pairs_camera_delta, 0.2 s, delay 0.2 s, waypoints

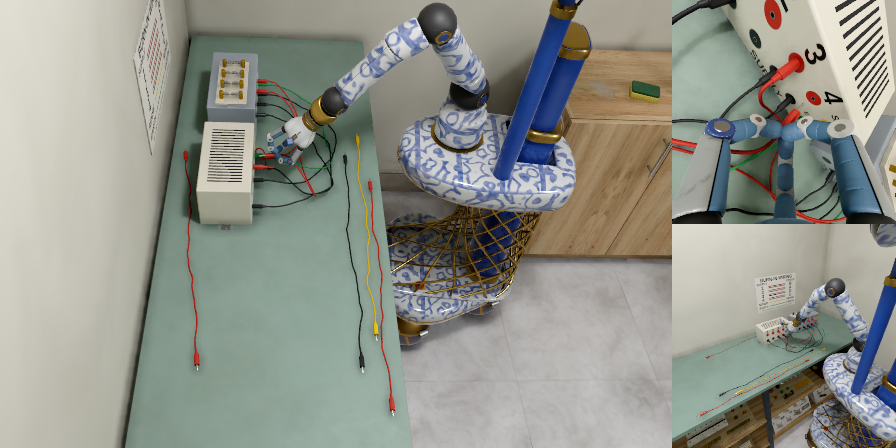R -172 -197 1869, -68 50 54, -40 -87 29, 1, tips 0 -11 133, 5 2 130, -7 7 132. Base. Camera 1397, 7 -65 -76

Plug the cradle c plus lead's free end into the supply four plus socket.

position x=-12 y=+0 z=-1 rotation rx=-0.3 ry=+1.8 rz=+4.9 grip=-1 thumb thumb_x=+0 thumb_y=+6 thumb_z=-4 index index_x=-3 index_y=-1 index_z=-2 middle middle_x=+5 middle_y=-6 middle_z=-4 | base forward=+0 left=+0 turn_left=+0.0
